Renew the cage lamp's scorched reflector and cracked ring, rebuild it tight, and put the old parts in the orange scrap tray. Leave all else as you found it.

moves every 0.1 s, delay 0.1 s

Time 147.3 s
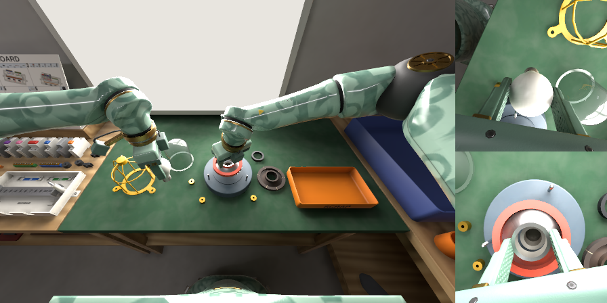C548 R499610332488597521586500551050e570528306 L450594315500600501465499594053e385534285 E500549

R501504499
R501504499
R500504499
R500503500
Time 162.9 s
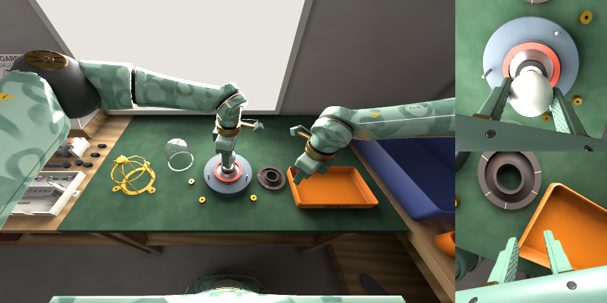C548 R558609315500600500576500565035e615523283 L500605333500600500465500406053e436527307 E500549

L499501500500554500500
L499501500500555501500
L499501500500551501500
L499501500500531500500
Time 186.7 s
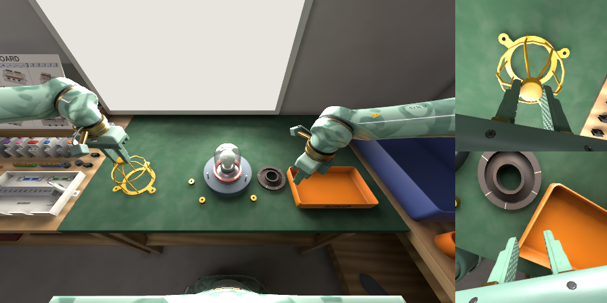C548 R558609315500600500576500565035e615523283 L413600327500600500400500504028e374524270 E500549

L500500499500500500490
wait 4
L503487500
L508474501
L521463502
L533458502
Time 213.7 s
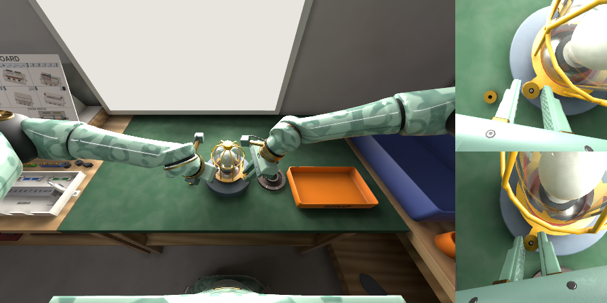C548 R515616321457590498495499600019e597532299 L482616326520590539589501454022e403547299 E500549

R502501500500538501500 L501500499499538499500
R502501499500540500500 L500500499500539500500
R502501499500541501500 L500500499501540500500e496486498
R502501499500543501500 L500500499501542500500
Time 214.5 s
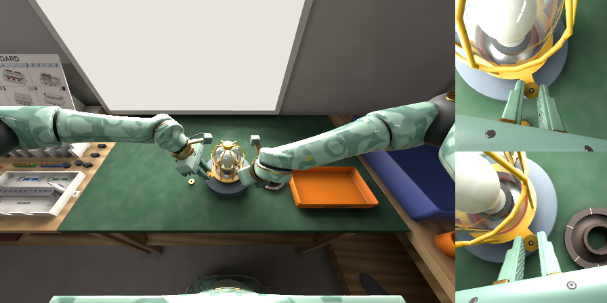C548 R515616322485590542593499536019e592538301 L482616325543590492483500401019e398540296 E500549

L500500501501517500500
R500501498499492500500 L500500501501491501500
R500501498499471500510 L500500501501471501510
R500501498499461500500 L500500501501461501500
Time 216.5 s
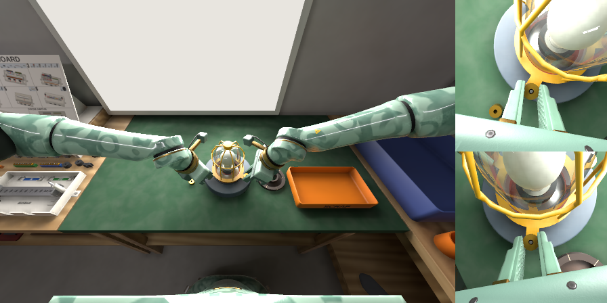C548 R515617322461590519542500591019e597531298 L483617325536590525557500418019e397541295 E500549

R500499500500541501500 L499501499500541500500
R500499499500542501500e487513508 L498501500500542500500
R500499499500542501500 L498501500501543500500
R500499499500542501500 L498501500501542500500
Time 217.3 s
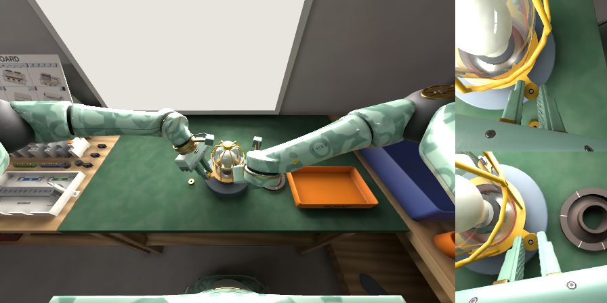C548 R516617322495590544599499513019e584538304 L483616324540590483462499408019e403540299 E500549

R499499499500464500500 L498501502501464500500
R499499498499459499500e527491488 L499500502501460500500
R500500498500457499500 L500499500500457500500e490501494
R501500499500458500500 L501498500500457500500
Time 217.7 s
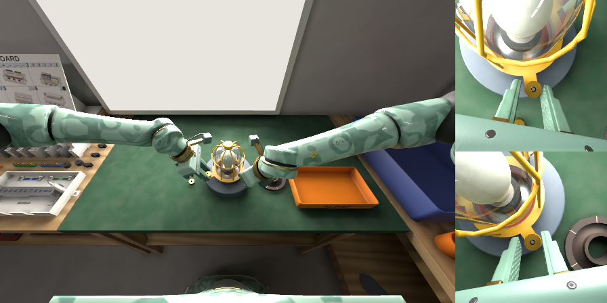C548 R515617321470590532572499570029e596535299 L482617325542590510523500403029e397539295 E500549

R500500499499458500500 L500499501500457500500
R500499500499460499500 L500499501501459500500
R499498500500461499500 L500499501501460500500e512507507
R499499499500463500500 L499499501501462500500
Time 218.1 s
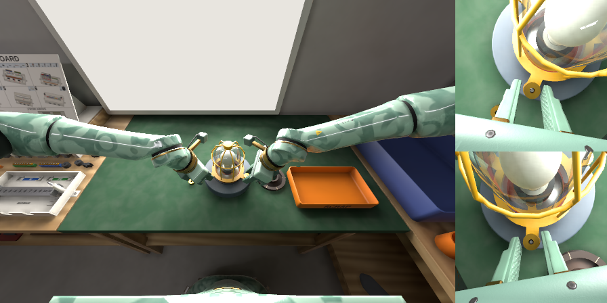C548 R515617321459590511525500597029e597529298 L482616325531590531571500429029e398541296 E500549

R500500498499465500500e502516501 L500499501500465500500
R500500498499466500500 L500500500500467500500
R500499498500482500471 L500500500501483501471
R499499499500507500500 L500500499500508500500
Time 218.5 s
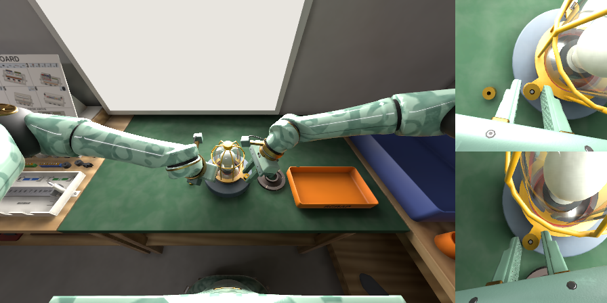C548 R515616321457590490477500597028e596533299 L482616325513590542596500472029e405544300 E500549

R499499499501526500500 L500500499500527500500e483493492
R500499500501535501500e508494495 L499500499500535500500
R500500499500538501500 L499500499500538500500
R500500499500539501500 L499500499500539500500
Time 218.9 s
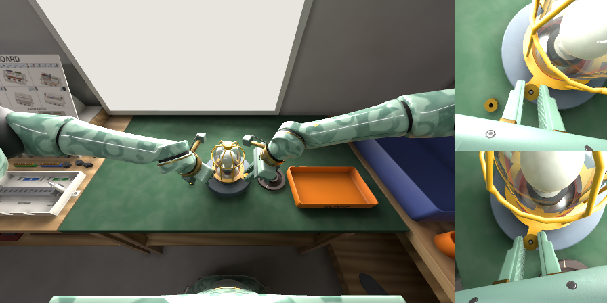C548 R515617322457590508517499599019e598531298 L483617325528590534577500436019e401542298 E500549

R500500499500539501500 L498500499500540500500
R500500499500540501500 L498500499500541500500
R500500499500542501500 L497500500500542501500
R500500499500542501500e481510510 L497500500500541501500
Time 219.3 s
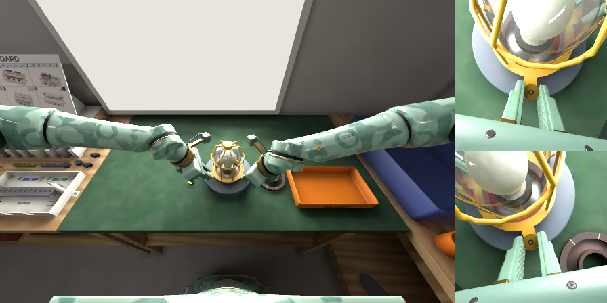C548 R515617322470590531570499571019e597535298 L483616325543590511526499403019e397538295 E500549

R500500499500541501500 L496500501501541500500
R500499499500538501500 L496500501501538500500
R500499499500533501500 L497500502501532500500
R499499499500510501500 L497500502501510500500
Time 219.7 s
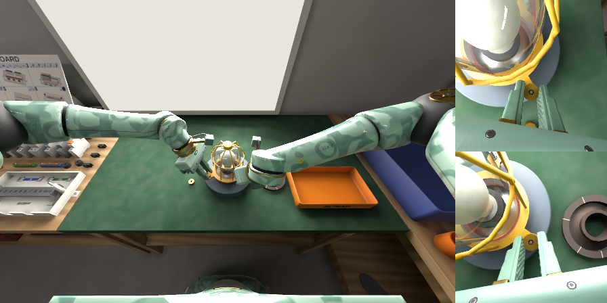C548 R516617322495590543599499514019e585540304 L483617324541590483462499407019e403539299 E500549

R499499499500484501510e512497495 L497500503501484501510
R499499499500467500500 L497500503501467501500
R499500498500460499500 L499499501501460500500
R500500498499458500500 L501499500500458500500e487502493
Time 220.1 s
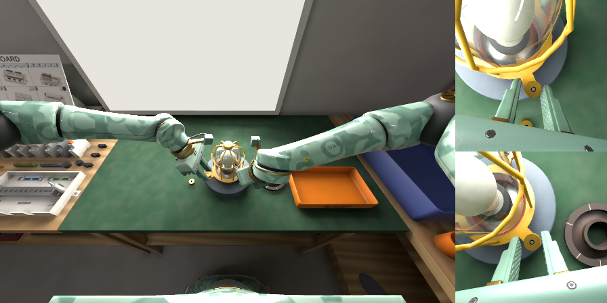C548 R515617322478590538585499552029e593538300 L482617325543590501502500400029e399537296 E500549

R500499499499458500500 L501499500500457500500
R500499500499458500500e509482494 L500500501501457500500
R500499500500458500500 L499499501501458500500
R499499499500460500500 L500499500500460500500e510507506
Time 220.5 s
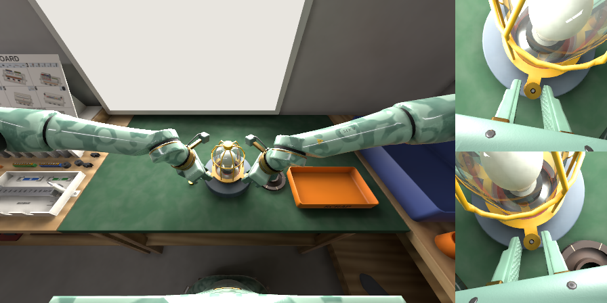C548 R515617321461590519544500590029e598533298 L482617325536590524555500416029e397539295 E500549

R499499499500462500500 L500499501500461500500
R500499499500464500500 L500499501501463500500
R500500498499466499500 L500500500501466500500e522503511
R500500498499472499500 L500499500501473500500
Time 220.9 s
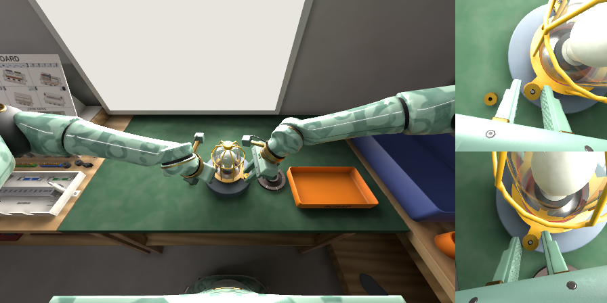C548 R515616321457590496489500599029e597530298 L482616325518590540592500460029e403543299 E500549

R499499498500484500500 L499499500500485500500
hold
L500500499
hold
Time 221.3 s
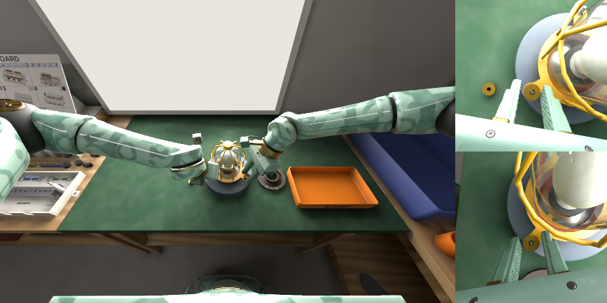C548 R515616321458590487470500595029e595533300 L482616325510590543598500479029e408543301 E500549

hold
R501500501500513500471 L500500499500513500471
R502500502500526501500 L501499498500526500500
R501499500500533501500e508493495 L500499498500533500500
R500499500501535500500 L500499498500536500500
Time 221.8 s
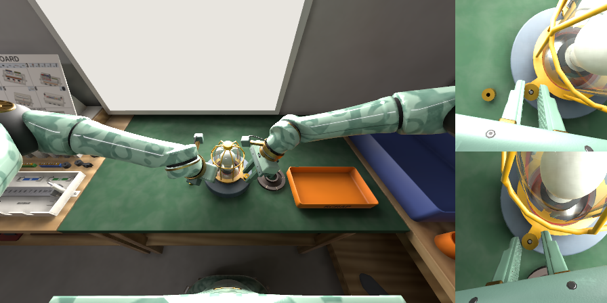C548 R515617321456590498495500600029e597530298 L483617325520590539589500454019e402542298 E500549

R500500500501537500500 L499499498500537500500e486487492
R500500499500538501500 L499499498500537500500
R500499501500539501500 L499499498500538500500
R500499501500540501500 L498499498500539500500
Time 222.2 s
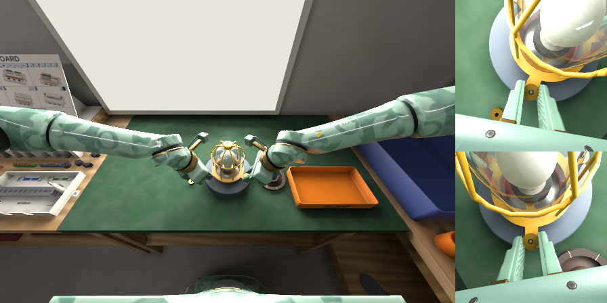C548 R515617321462590522549499587020e597531298 L483617325538590522550500414019e398537296 E500549

R500499501500540501500 L498499499500539500500
R500499501500541501500 L497500500500540501500
R500499501500541501500e476509511 L497500500500541501500
R500499501500537501500 L497500501500537500500
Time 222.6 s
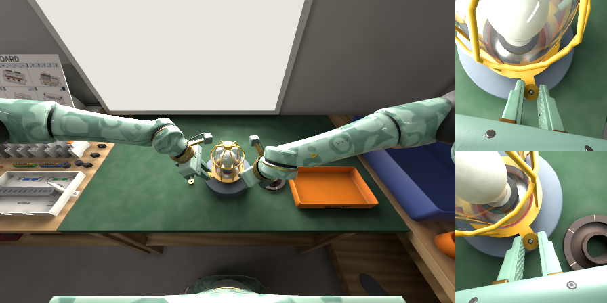C548 R516617322479590538587499549020e592537301 L483617324544590499499500400019e399536297 E500549

R500499500500529501500 L497499501500528500500
R500499500500505500500 L498499501501505500500
R500499500500480500510e513493495 L498499502501481500510
R500499500500466500509 L498499502501466501500
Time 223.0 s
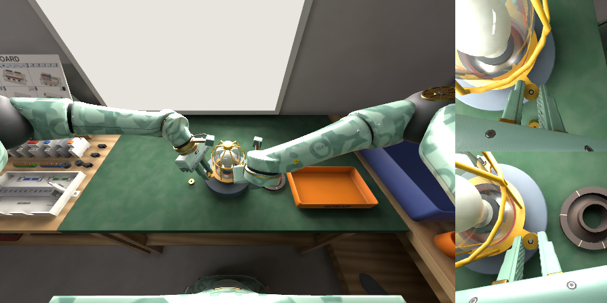C548 R516617322493590543599500515020e585539304 L483617324541590484464500407019e403538299 E500549

R500500500500460499500 L498499502500460501500e486493492
R500500499500459499500 L500499500500459500500
R500499499500459500500 L500499499501460500500
R500499499499460500500 L500499500501460500500
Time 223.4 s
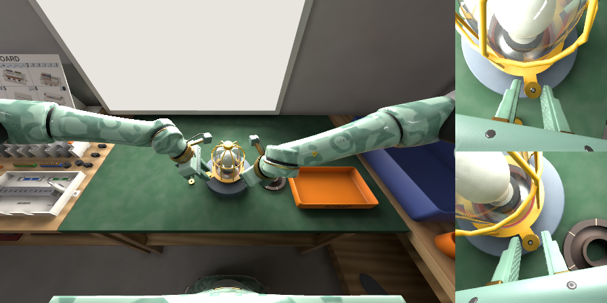C548 R516617322472590533575499566029e595535299 L483617325542590508519500402029e399536296 E500549

R500500499499460499500 L500500501500459500500
R500499499500461500500 L500500501500460500500
R500499499500463500500 L500499501501463500500
R499499499500465500500e499510502 L500499500501464500500
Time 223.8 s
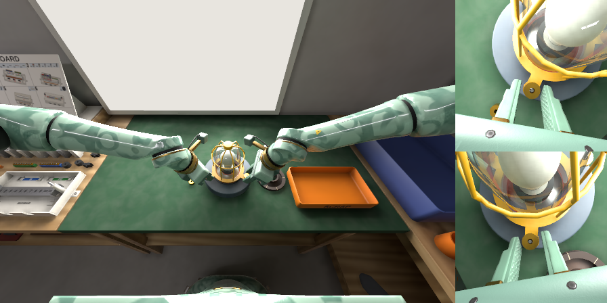C548 R515617321458590511524500597029e597528298 L482617325530590531572500430029e400539297 E500549

R499500498499466500500e501520502 L500499500501466500500
R500500498499472500471 L500499500501473500471
R500499498500495500500 L500500499500496500500
R499499500501519500500 L500500499499519500500
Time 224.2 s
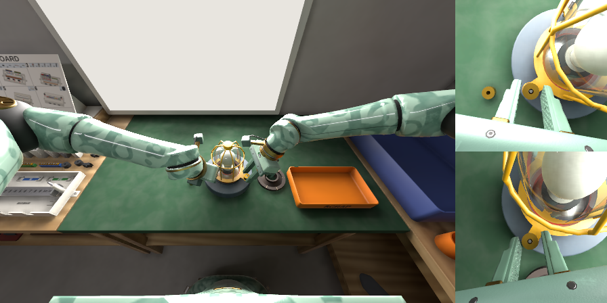C548 R515617321457590489476501597020e596533299 L482616325512590542596500473019e407542300 E500549

R499499500501532500500e506492496 L500500499499532500500
R499499500501536501500 L500500499500537500500
R500499500500538501500 L500500499500539500500e483488491
R500500500500539501500 L499500499500540500500
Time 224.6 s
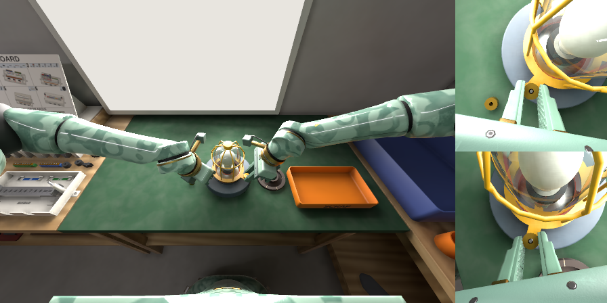C548 R515617322458590508517500599020e598531298 L483616325528590534577500436019e401540298 E500549

R499499500500540501500 L499500499500540500500
R499499500500540501500 L499500500500540500500
R499499501501540501500 L498500500500540500500
R499499501501540501500 L498501500500540500500
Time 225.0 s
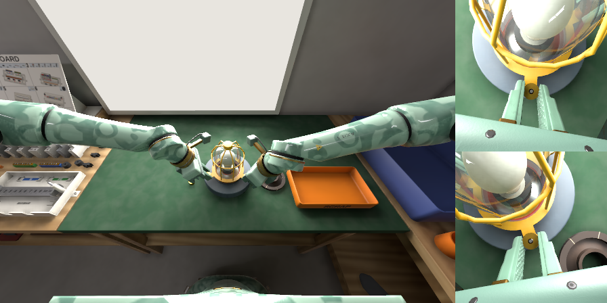C548 R516617322470590531570499571020e597535299 L483616324542590511526500404019e398535296 E500549

R500499500501540501500e475508511 L498501501500540500500
R500499500500536501500 L498501501501536500500
R500499500500525501500 L498500501501525500500
R499499500500500500500 L498500502501499500500
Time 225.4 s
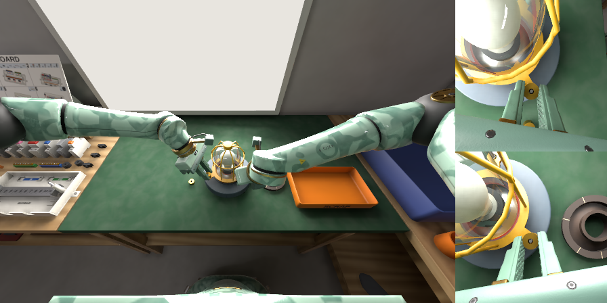C548 R516617322492590543598500520020e587540303 L483617324542590485468499405019e403538299 E500549

R499499500500477500510e517495494 L498500502501477501510
R499499500500464500509 L498500502501465501500
R500500499500460499500 L498500502501460500500
R500500499500459499500 L500498501501459500500e492494495
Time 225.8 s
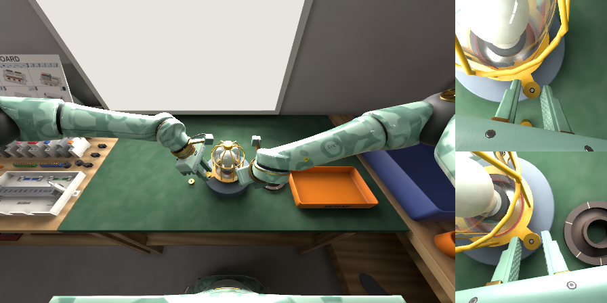C549 R516617322479590538587500549029e595537300 L482617324543590500499500400029e400535296 E500549

R500499498499460500500 L501499499500459500500
R500499499499459500500e506482495 L500500500500459500500
R500500499500460499500 L500499501500460500500
R500499499500461500500 L500499501501461500500
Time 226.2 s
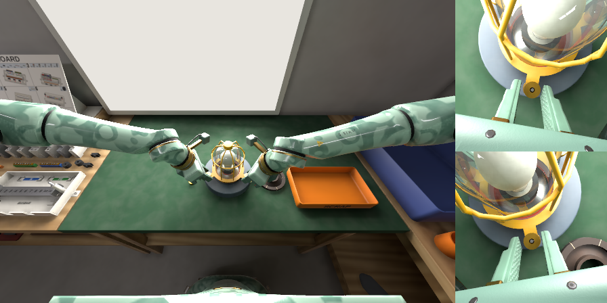C548 R515617322461590518542500591029e598530298 L482617325535590525557500418029e399537297 E500549

R500499499499462500500 L500499501501462500500
R500499499500464500500 L500499500501463500500
R499500498500466500500 L500500500501466500500e522504511
R499500498499478500471 L500500500500478500471
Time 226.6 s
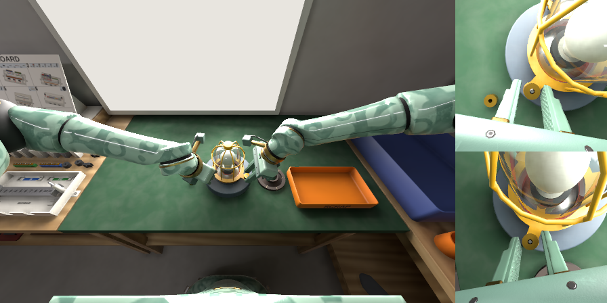C548 R515617322456590498494500600029e597531298 L482617325519590539590500455029e404540299 E500549

R500499499500503500500 L500499500500503500500
R500499500501524500500 L499499500500524500500
R500499499500534500500e508497495 L499499499500535500500
R500499499500537501500e512506494 L499499499500538500500
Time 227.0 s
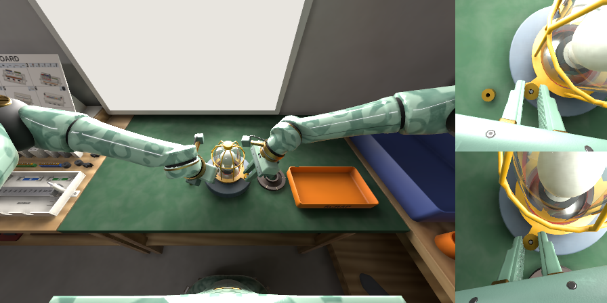C548 R515617322457590497493500600020e596530299 L483617325519590539590500457019e405540300 E500549

R500500499500539501500 L499500499500539500500
R500500499500539501500 L498500500500539500500
R500499499500540501500 L498500500500540500500
R500499499500540501500 L498500500500540501500
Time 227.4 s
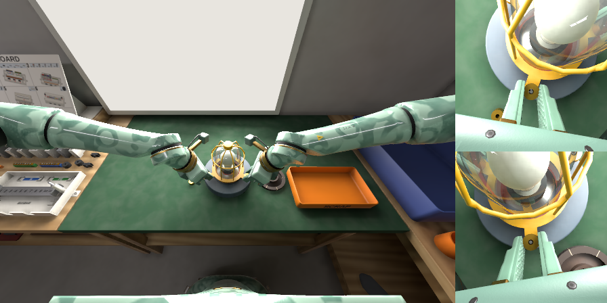C548 R515617322462590521549500587020e599534297 L483617325538590522551500414019e399536296 E500549

R500499499500540501500e484510509 L497500501501540501500
R500499499500540501500 L497500501501540500500
R500499499501538501500 L497500501501538500500
R500499499501535501500 L497500502501534500500
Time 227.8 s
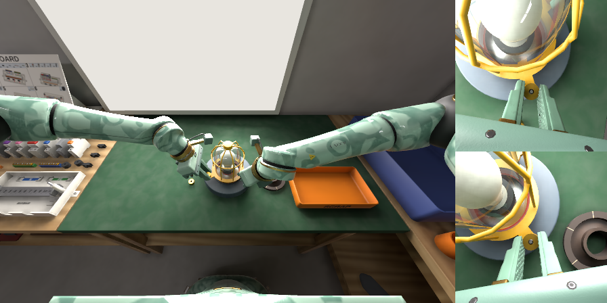C548 R516617322484590541593500537020e590540302 L483617324543590493485499401019e402536298 E500549

R500499499500521501500 L497500502501520500500
R499499499500495500500 L497500503501495500500
R499499499500474500510e519495492 L498500503501474501510
R499499499500463499500 L497500503501463501500
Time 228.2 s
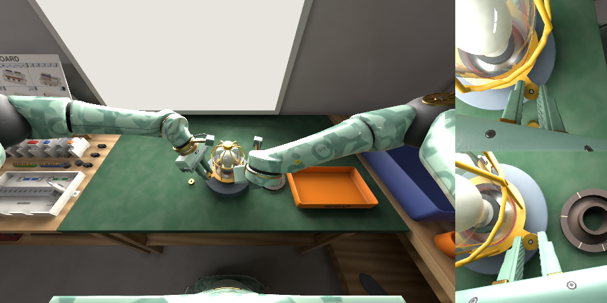C548 R516617322492590543598500519020e587541303 L483617324541590485467499406019e403537299 E500549

R499499499500459499500 L499499501501460500500
R500499499500460500500e520488490 L500499500501460500500e494493496
R501499499499461500500 L501498500500461500500
R500500499499460499500 L500499500500459500500
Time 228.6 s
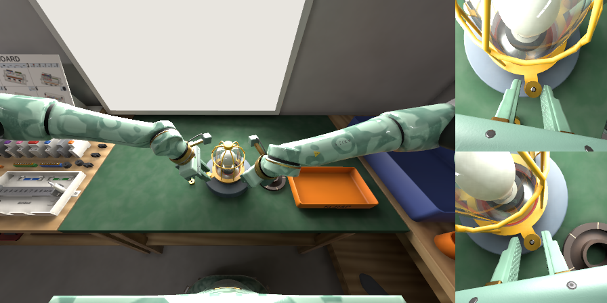C548 R515617322470590532571500570030e597537298 L482617325542590511524500403029e399533297 E500549

R499500499500459499500 L500500500501458500500
R499499499500459500500 L500499501501459500500
R500498499500461500500 L500499501501460500500
R500499499500464500500 L500499501501463500500e520507510
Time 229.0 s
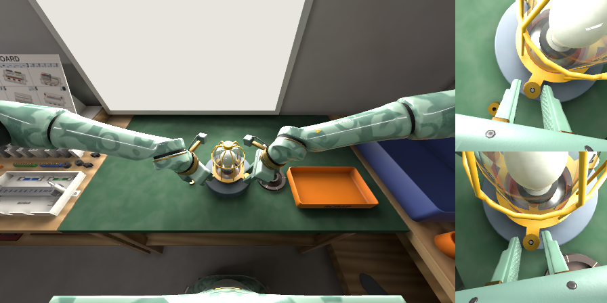C548 R515617322457590505511499599030e598531298 L482617325526590535580500440029e403538299 E500549

R500500498499466500500 L500499500501466500500
R500500498499476500500 L500500500500477500500
R499499498500489500500 L500500500500490500500
hold
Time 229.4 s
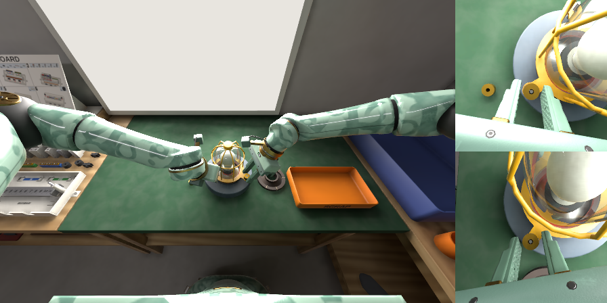C548 R515617321458590488472500596030e595534299 L482617325510590543597500477029e409540302 E500549

L499499499
R501500500500501500470 L500500499500501500471
R501500500500509500500 L500500499500509500500
R501500500500521500500 L500500498500521500500e485494494
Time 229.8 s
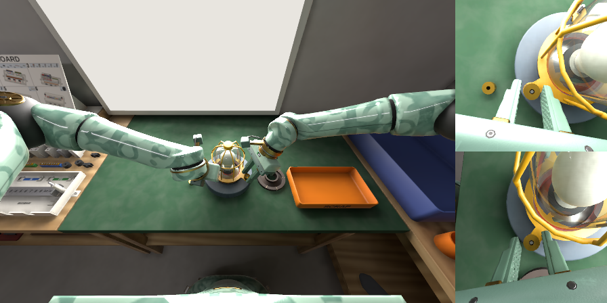C548 R515617321458590487470500595026e595534299 L482617325509590543598500479019e410540302 E500549

R501500500500530500500e509493495 L500500498500530500500
R501500500500535500500 L499500498499535500500
R501500500500536500500 L499500498499537501500
R501501500500538500500 L499500498500538501500
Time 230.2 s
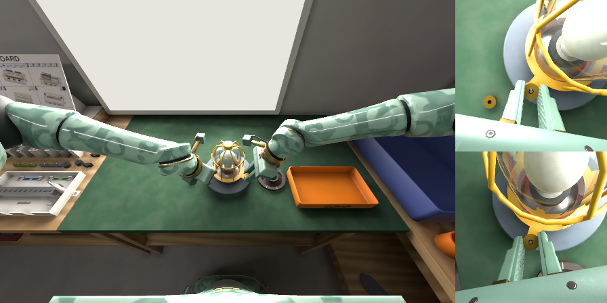C548 R515617322457590507517500598020e598530298 L483616325528590533576500435019e401537298 E500549

R501501500500539501500 L498500498500539501500e495484496
R501500500501539501500 L498500498500539500500
R501500500500539501500 L498500499500538500500
R501500500500540501500 L498500499500539501500
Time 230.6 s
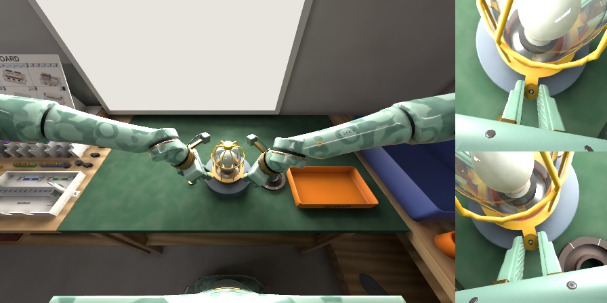C548 R515617322466590528563500577020e597533298 L483616324541590515534500406019e400533297 E500549

R500500500500539500500 L497500500500539501500
R500500501500538500500 L497500500500537500500
R500500501500535501500 L497500500500534500500
hold
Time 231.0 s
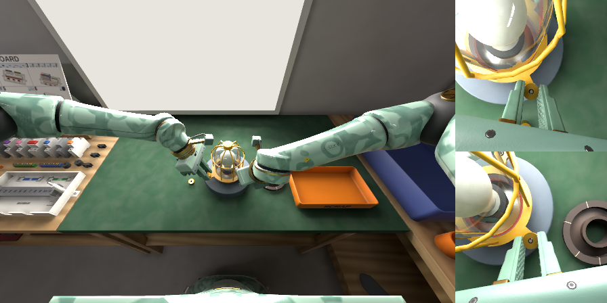C548 R516617322491590543598500522019e586539303 L483616324542590486470500405019e404536299 E500549

R500500501500492500500e505497498 L498500501501492501500
R500500501500472500510 L498500502501472501510
R499500500500463499500 L497500502500463500500
R499501500500460499500 L498500500500461500500e488493493
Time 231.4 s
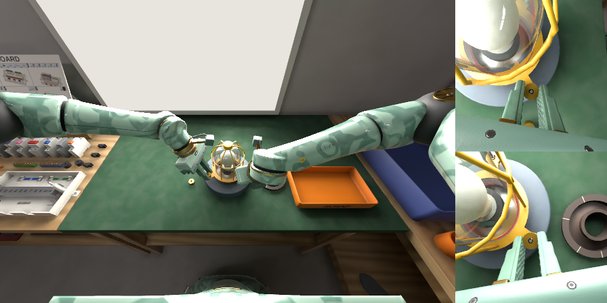C548 R516617322486590541595500532023e590539302 L483617324543590492480500402023e402535299 E500549

R500500499500460500500 L500499499500460500500e489506494
R500499499500460500500 L501499499500460500500
R500499499500460500500e504481496 L500500501500460501500
R500499499499460500500 L500500501501460501500
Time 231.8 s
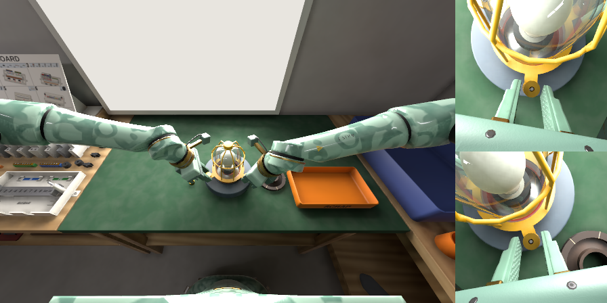C548 R516617322465590526559500580029e598534298 L482617324540590517539500408029e398535296 E500549

R500498500500461500500 L500499501501460500500
R500499500500463500500 L500499501501462500500e516508509
R500499498500464499500 L500499500501464500500
R499500497499467499500 L500499500501467500500
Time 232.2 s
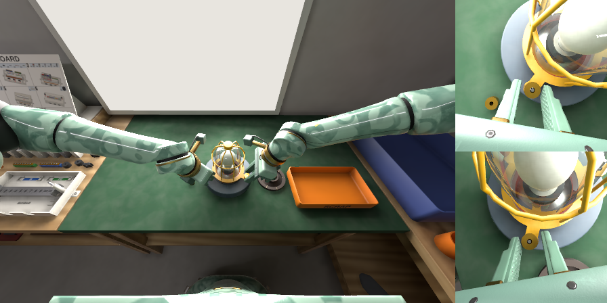C548 R516617322456590500498500600029e596530298 L482617324521590538588500452029e405540300 E500549

R499500498499483500471 L500500500500483500471
R500499499500508501500 L500500500500508500500e495497498
R500499500501526500500e506492496 L500500499500527500500
R500499500501534500500e509499495 L499500499500536500500
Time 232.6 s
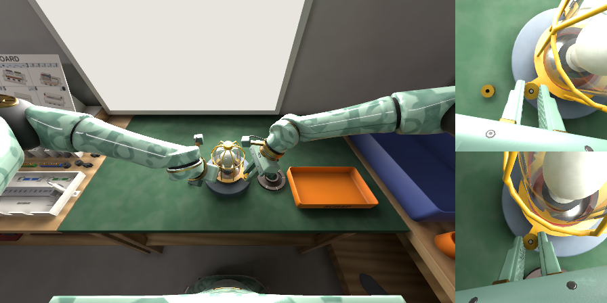C548 R515617321457590492484500599019e596531299 L483617325515590541594500466019e407540301 E500549

R500499500501538501500e510505495 L499500499499539500500
R500500499500539501500 L499500499500539501500
R500500499500539501500 L499500499500540500500
R500500500500539501500 L498500499500539500500
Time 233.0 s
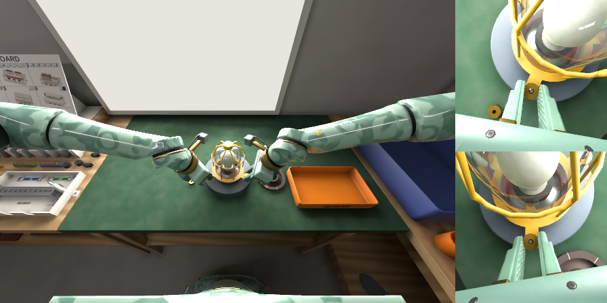C548 R516617322460590517539500592019e599532297 L483617325535590526561500421019e399537297 E500549

R500499500500538501500 L498500500501538500500
R500499500500538501500 L498500500501538501500
R500499500501540501500e478508511 L497500500501539501500
R500499499501538501500 L497500501501538500500
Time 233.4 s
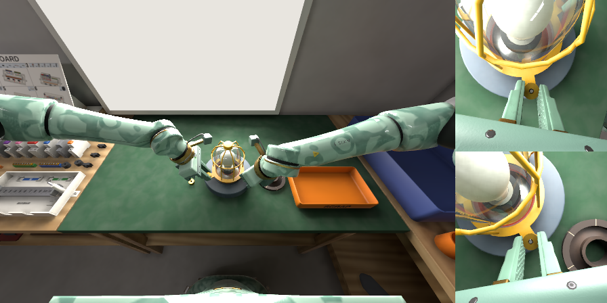C548 R516617322480590538588499548019e592539301 L483617324544590499498499400019e401535297 E500549

R500499499501533501500 L497500501501534500500
hold
R499499499500492500500 L498500502501492501500
R499499499499472500510e521494492 L498500502501473501510
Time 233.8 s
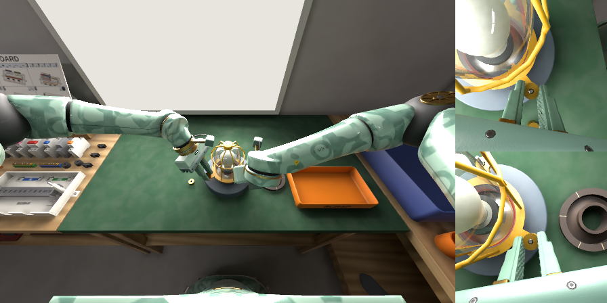C548 R516617322495590544599499513019e586541303 L483617323541590483462499408019e404537299 E500549

R499500499499463500500 L497500502501464500500
R499500499500461499500 L497500502501461500500
R500499499500462500500 L500499500500461500500e496493497
R501499499500462500500 L501499499500461500500
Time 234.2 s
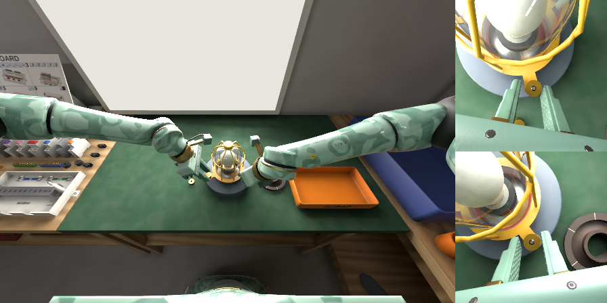C548 R516617322475590535581499559029e596538299 L482617324543590505510500401029e400533297 E500549

R501500499499460499500 L500499500500460500500
R500499499499459499500 L500499501500459500500
R499498500500461500500 L500499501501460500500
R499499499500463500500 L500499501501462500500
